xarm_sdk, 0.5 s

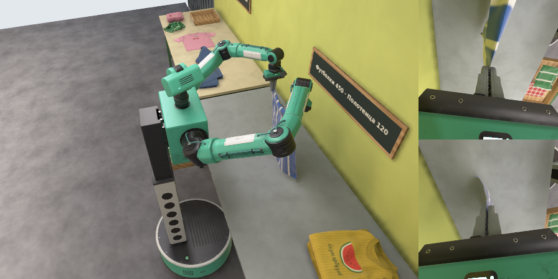R 604 -165 1306, -1 0 -100, -100 0 1, 3. L 605 150 1306, 1 0 -100, -100 0 -1, 3. Base. Camera -40 -1236 2297, 13 73 -68, 97 -23 -6
right.set_servo_cartesian([604.0, -164.9, 1306.2, 179.2, -0.2, -90.2])
right.set_gripper_position(20)
left.set_servo_cartesian([604.9, 149.6, 1306.2, -179.4, 0.1, -89.8])
left.set_gripper_position(20)
base.move(0.0, 0.0, 0.0)

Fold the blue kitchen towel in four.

right.set_servo_cartesian([604.4, -164.6, 1311.9, 179.2, -0.2, -90.2])
right.set_gripper_position(0)
left.set_servo_cartesian([605.3, 150.0, 1311.3, -179.4, 0.2, -89.7])
left.set_gripper_position(0)
